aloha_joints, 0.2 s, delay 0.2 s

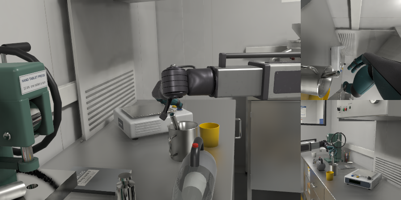R joints 20 93 107 -71 -97 34, 494 -374 1065, -73 -35 -59, 27 -94 22, 36, tips 15 22 122, 24 73 123, 6 73 123, -8 32 78, -18 32 71. Torso joints 637. Camera 1062 494 1315, -48 -85 -22, -86 50 -6
[0.347, 1.628, 0.107, -1.230, -1.696, 0.587, 0.39, 0.015, 0.022, 0.122, 0.024, 0.073, 0.123, 0.006, 0.073, 0.123, -0.008, 0.032, 0.078, -0.018, 0.032, 0.071, 0.637]

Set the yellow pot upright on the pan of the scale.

[0.377, 1.711, 0.095, -1.049, -1.582, 0.650, 0.39, 0.015, 0.022, 0.122, 0.024, 0.073, 0.123, 0.006, 0.073, 0.123, -0.008, 0.032, 0.078, -0.018, 0.032, 0.071, 0.637]
